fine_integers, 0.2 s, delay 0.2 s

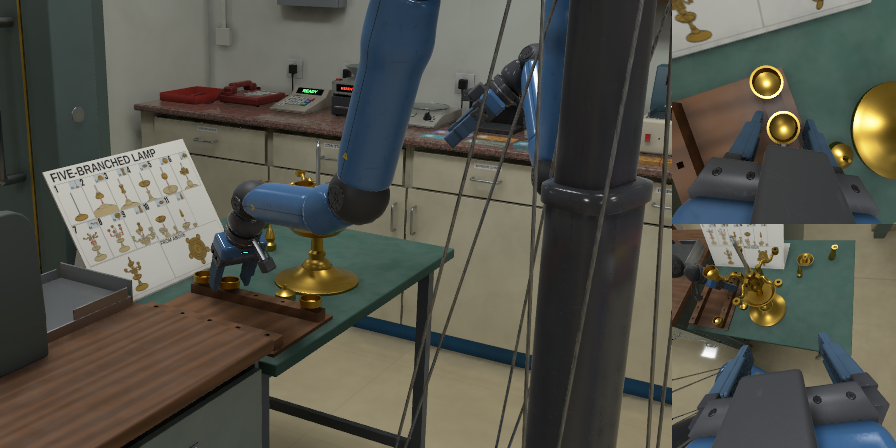R 384 -301 323, 58 40 -71, 56 -83 0, 94. L 591 140 49, 48 -12 -87, -24 -97 0, 58. Base. Camera -761 1186 673, 68 -68 -28, -70 -71 2
38401,-30091,32324,-25946,-7965,-10694,9364,59140,13988,4876,29533,-3639,7847,5771,0,0,0

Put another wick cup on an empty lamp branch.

38397,-30096,32327,-25946,-7965,-10695,9364,59143,13986,4951,29534,-3638,7849,2956,2,-9,-2
